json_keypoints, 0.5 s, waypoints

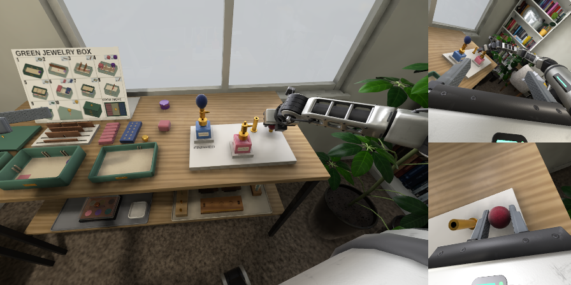R 534 -427 814, 56 -24 -80, -39 -92 0, 38. L 423 190 1085, 6 -100 -7, -90 -9 42, 110. Camera 116 -27 1253, 65 -23 -72, -34 -94 0
{"right": {"points": [467.3, -398.2, 909.4, 545.3, -400.2, 813.7, 522.7, -453.5, 813.9]}, "left": {"points": [415.8, 309.3, 1093.6, 364.5, 184.2, 1112.2, 481.9, 195.5, 1057.3]}}

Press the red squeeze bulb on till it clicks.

{"right": {"points": [466.0, -397.0, 936.3, 542.1, -402.7, 840.6, 523.6, -447.3, 840.7]}, "left": {"points": [415.6, 309.3, 1093.6, 364.5, 184.1, 1112.2, 481.8, 195.6, 1057.3]}}
